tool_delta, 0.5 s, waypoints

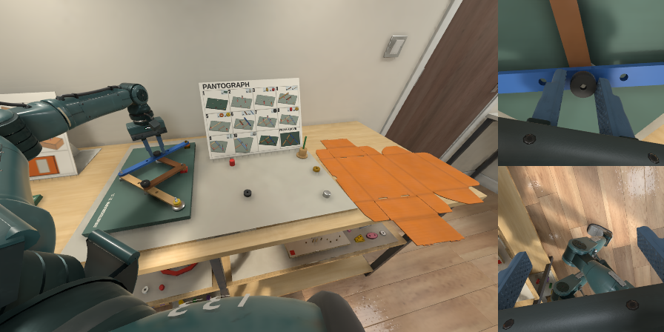R 482 315 -58, 0 100 0, 17 0 -99, 110. L -354 355 532, 0 100 -1, -81 0 -58, 31. Base. Camera 427, 0 63 78, 100 0 0

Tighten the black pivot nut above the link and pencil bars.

R500500500 L500501501501501362500 B500500500
